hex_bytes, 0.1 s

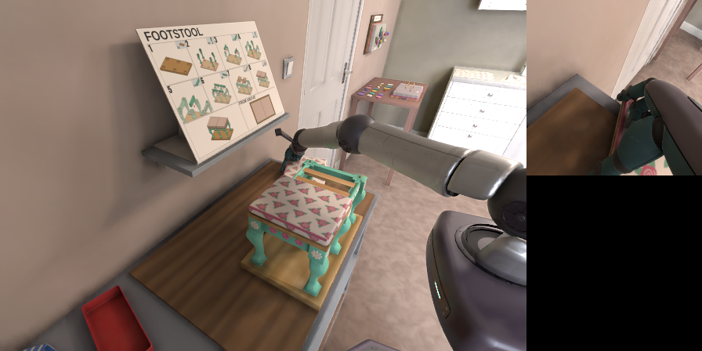R 109 616 1041, -35 93 10, 30 1 95, 72, tips 15 -12 123, 16 106 124, 6 44 74, -10 41 66, -21 39 59. Base. Camera 659, 1 55 84, 100 -1 0

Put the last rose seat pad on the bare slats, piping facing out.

7A381C7E07C48018A0410800800800800800800800800800800800800800800800800800800
